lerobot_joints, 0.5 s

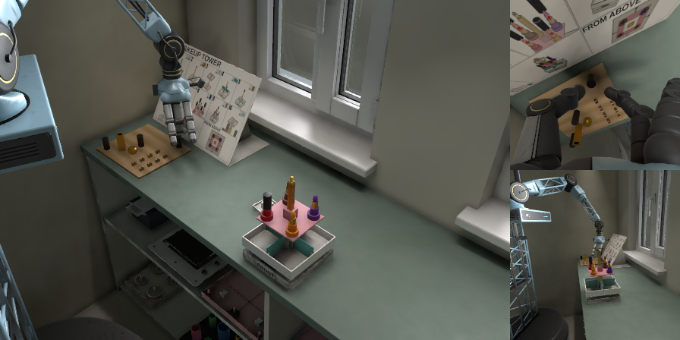R joints -65 68 -31 98 56 33 98, 547 423 95, -1 -5 -100, -14 -99 5, 33, tips 0 -29 176, 30 122 159, 0 27 178, -30 125 157. Torso joints 710. Base. Camera 165 -1034 1009, 33 73 -59, 91 -41 0
{"j1.pos": -64.7, "j2.pos": 68.3, "j3.pos": -30.6, "j4.pos": 98.2, "j5.pos": 56.4, "j6.pos": 32.9, "j7.pos": 97.6, "grip.pos": 22, "thumb_x.pos": 0.0, "thumb_y.pos": -29.5, "thumb_z.pos": 175.7, "index_x.pos": 30.3, "index_y.pos": 122.3, "index_z.pos": 159.2, "middle_x.pos": 0.0, "middle_y.pos": 27.2, "middle_z.pos": 177.7, "ring_x.pos": -30.3, "ring_y.pos": 124.7, "ring_z.pos": 157.0, "t1.pos": 710.4, "forward.pos": 0.0, "left.pos": 0.0, "turn_left.pos": 0.0}

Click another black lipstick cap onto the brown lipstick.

{"j1.pos": -64.4, "j2.pos": 68.7, "j3.pos": -29.7, "j4.pos": 97.7, "j5.pos": 57.0, "j6.pos": 32.0, "j7.pos": 97.0, "grip.pos": 22, "thumb_x.pos": 0.0, "thumb_y.pos": -29.8, "thumb_z.pos": 175.6, "index_x.pos": 30.3, "index_y.pos": 125.1, "index_z.pos": 156.4, "middle_x.pos": 0.0, "middle_y.pos": 27.1, "middle_z.pos": 177.8, "ring_x.pos": -30.3, "ring_y.pos": 124.6, "ring_z.pos": 157.4, "t1.pos": 710.3, "forward.pos": 0.0, "left.pos": 0.0, "turn_left.pos": 0.0}
